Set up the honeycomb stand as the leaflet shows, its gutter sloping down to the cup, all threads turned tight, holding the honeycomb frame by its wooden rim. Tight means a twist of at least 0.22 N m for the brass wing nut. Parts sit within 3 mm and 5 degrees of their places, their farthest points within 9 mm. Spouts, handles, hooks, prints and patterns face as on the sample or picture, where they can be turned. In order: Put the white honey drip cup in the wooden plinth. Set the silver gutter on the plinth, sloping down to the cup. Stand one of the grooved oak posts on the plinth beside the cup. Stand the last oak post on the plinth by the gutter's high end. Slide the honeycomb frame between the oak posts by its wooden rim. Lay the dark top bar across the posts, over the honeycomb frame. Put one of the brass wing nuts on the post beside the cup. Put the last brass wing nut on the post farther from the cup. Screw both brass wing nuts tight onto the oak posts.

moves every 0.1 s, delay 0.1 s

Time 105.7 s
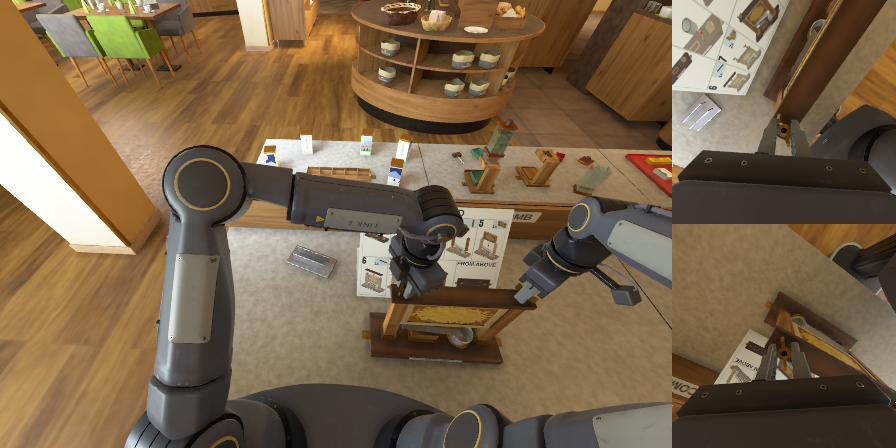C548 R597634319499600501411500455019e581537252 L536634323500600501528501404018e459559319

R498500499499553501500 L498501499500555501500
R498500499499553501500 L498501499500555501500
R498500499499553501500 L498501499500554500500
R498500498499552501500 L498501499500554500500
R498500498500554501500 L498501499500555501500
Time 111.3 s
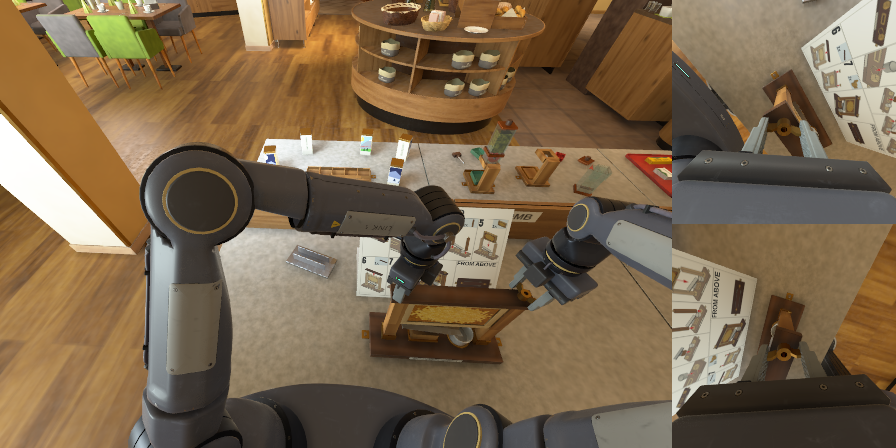C548 R597634319499600500531501405043e581537252 L535634323500600500565500576043e465547304

R499499499500524500490 L498500499500524500490
R499499499500537500500 L499500499500538500490
R499499499499548500500 L499500499500548500500
R499499499499553500500 L499500499500553500500
R499499499499552500500 L499500499500552500500
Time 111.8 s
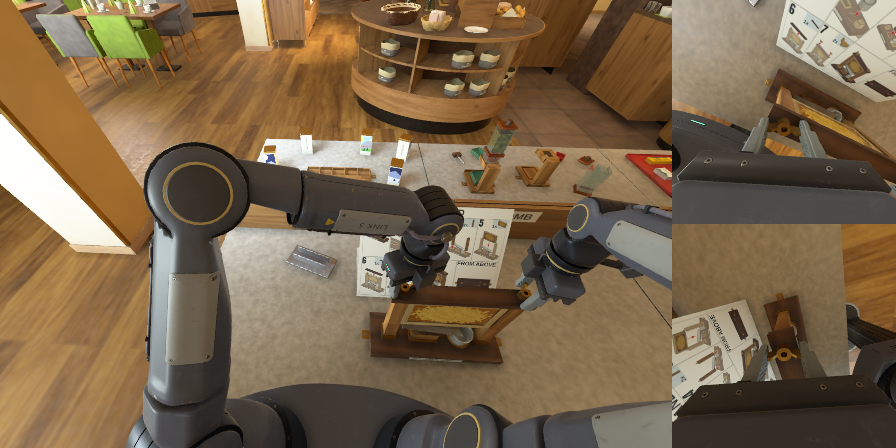C548 R597634319499600501468501405043e581537252 L535634323500600500598500522043e463549308

R498499498499553501500 L499500499500553500500
R498499498499553501500 L499500499500553500500
R498499499499553501500 L499500499500553500500
R498499499499553501500 L499500499500553500500
R498499499499553502500 L499500499500553500500
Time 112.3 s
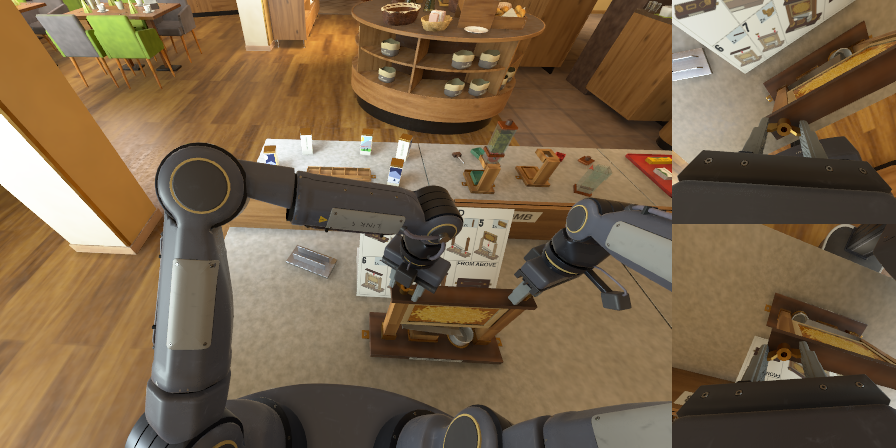C548 R597634319500600501403501477043e580537252 L535634323500600500571500429043e460555315

R498499498499552502500 L499500499500552500500
R498499499499554502500 L499500499500554500500
R498499499500553501500 L499500499500552500500
R498499499500554501500 L499500499500554500500
R498499499500553501500 L499500499500553500500
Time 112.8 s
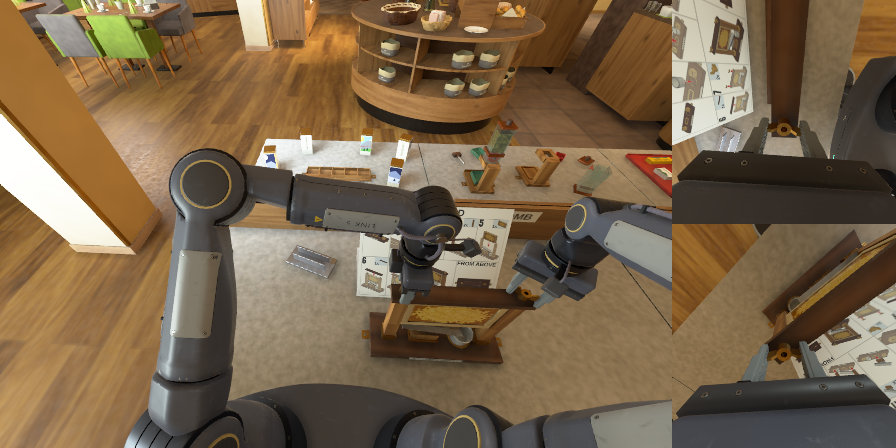C548 R597634319500600500428500569043e580537252 L535634323500600500479500402043e458562322

R499499499500553501500 L499500499500553500500
R499499499500552501500 L499500499500552500500
R499499499500553501500 L499500499500552500500
R498499499500554501500 L499500499500553500500
R498499499500553501500 L498500499500553500500
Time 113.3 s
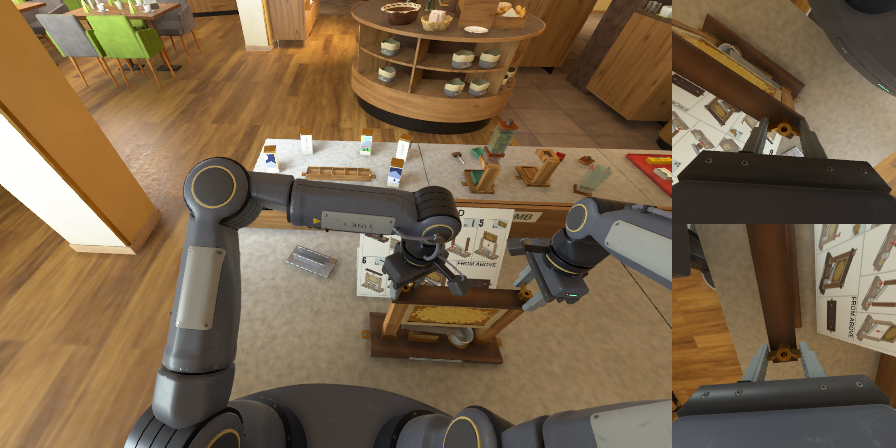C548 R597634319500600500519500598043e580537253 L535634323500600500406500465043e457570328

R498499499500553501500 L498500499500554500500
R499499499500553501500 L499500499500553500500e501518510
R499499499499552501500 L499500499500553500500
R498499499499541501500 L499500499500552500500
R498499498500530501500 L499500498500551500500
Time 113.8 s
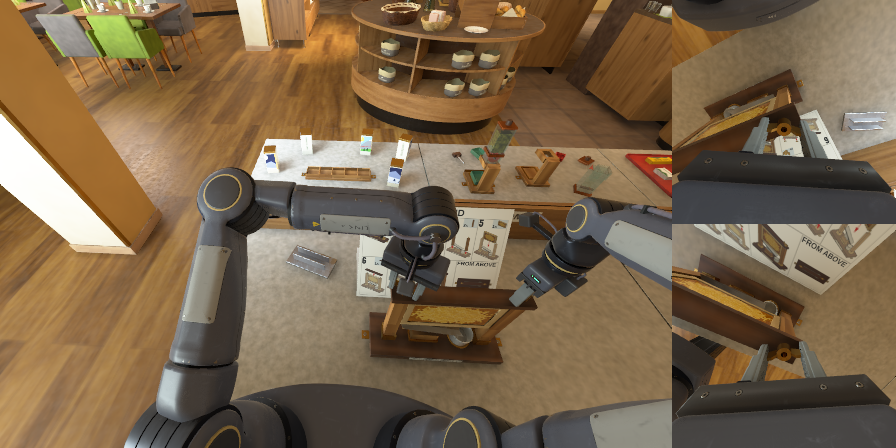C548 R597634319500600501592500539043e580537253 L535634323500600500420500560043e457579333

R498499498500516501500 L499500498500542500500
R498499499499506501500 L498500499500531500500
L498500499500517500500
hold
hold
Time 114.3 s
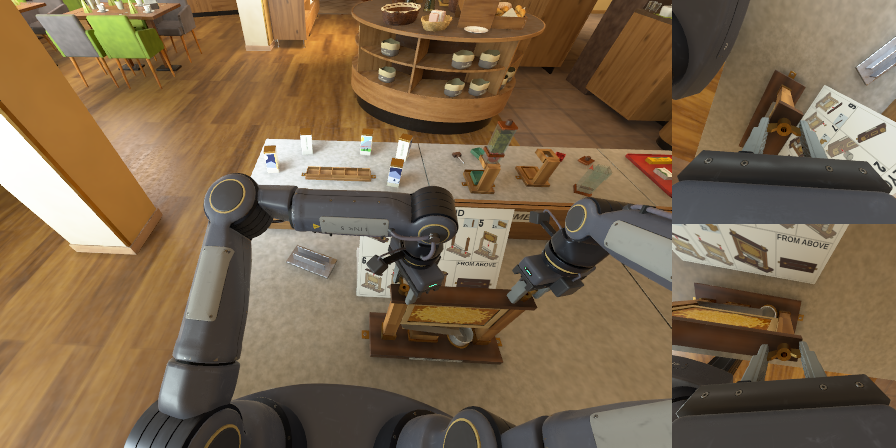C548 R597634319500600501598500519043e580537253 L535634323500600500466500594043e458583335

R498499498500498501514 L499500499500498500514
R498499498500495501500 L499500499500495500500
R498499499500487501500 L499500499500487500500
R499499499500477500500 L499500499500477500500e501498499
R500499499500464500500 L499500499500464500500
